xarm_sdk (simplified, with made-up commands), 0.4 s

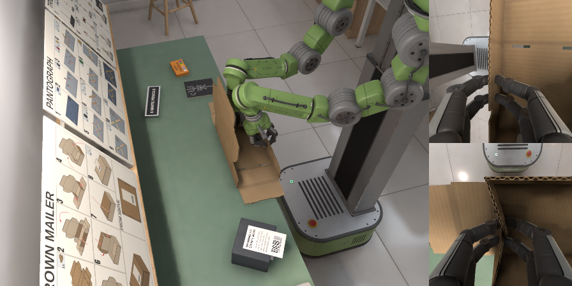R 478 -102 822, 1 0 -100, -1 100 0, 0, tips 18 0 143, 18 14 143, -18 6 140, -18 -8 143. L 412 41 841, -29 2 -96, 96 0 -29, 0, tips 18 -4 141, 18 -17 143, -18 -17 143, -18 -4 141. Base. Camera 823 895 1919, -17 -63 -76, -96 27 -1
right.set_servo_cartesian([478.3, -101.5, 821.7, 179.9, 0.4, -179.6])
right.set_gripper_position(0)
right.move_thumb(18.3, 0.0, 143.2)
right.move_index(18.4, 13.9, 143.4)
right.move_middle(-18.4, 5.8, 140.2)
right.move_ring(-18.4, -8.4, 142.8)
left.set_servo_cartesian([412.5, 40.7, 841.4, -163.2, -1.1, 89.8])
left.set_gripper_position(0)
left.move_thumb(18.3, -4.1, 140.6)
left.move_index(18.4, -16.6, 142.6)
left.move_middle(-18.4, -17.2, 142.8)
left.move_ring(-18.4, -4.2, 140.9)
base.move(0.0, 0.0, 0.0)

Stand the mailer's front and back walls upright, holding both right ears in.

right.set_servo_cartesian([477.8, -101.8, 807.6, 179.9, -0.1, -179.7])
right.move_thumb(18.4, 11.0, 137.0)
right.move_index(18.4, 2.9, 138.5)
right.move_middle(-18.4, -3.2, 136.4)
right.move_ring(-18.4, 0.9, 139.5)
left.set_servo_cartesian([412.6, 40.4, 840.9, -162.9, -1.0, 89.9])
left.move_thumb(18.3, -16.5, 132.5)
left.move_index(18.4, 13.0, 125.7)
left.move_middle(-18.4, 12.9, 125.8)
left.move_ring(-18.4, -34.1, 114.9)
